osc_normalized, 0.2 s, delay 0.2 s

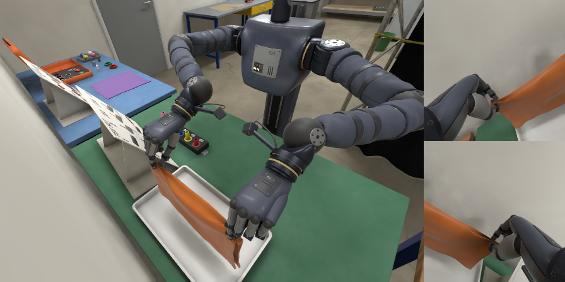R 734 77 1022, 44 0 -90, 90 0 44, 0, tips 16 40 123, 16 58 125, 6 45 62, -10 43 56, -22 42 51. L 734 334 1020, 44 0 -90, -90 0 -44, 0, tips 13 -38 123, 16 -56 125, 6 -45 62, -10 -43 56, -22 -42 51. Base. Camera 856 422 1401, -49 -54 -68, -69 72 -6

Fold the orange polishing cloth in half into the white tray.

[0.125, -0.019, -0.107, 0.000, 0.000, 0.000, 1.00, 0.000, 0.000, 0.000, 0.000, 0.000, 0.000, 0.000, 0.000, 0.000, 0.000, 0.000, 0.000, 0.000, 0.000, 0.000, 0.122, -0.022, -0.100, 0.000, 0.000, 0.000, 1.00, 0.000, 0.000, 0.000, 0.000, 0.000, 0.000, 0.000, 0.000, 0.000, 0.000, 0.000, 0.000, 0.000, 0.000, 0.000, 0.000, 0.000, 0.000]
